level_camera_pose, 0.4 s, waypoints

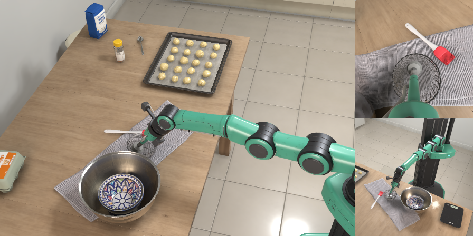R -206 1296 1162, -50 82 26, 69 21 69, 0. Camera 1306, -3 70 71, 100 4 0
R448824541450582526569521569000

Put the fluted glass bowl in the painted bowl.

R449793536450583524568521570000
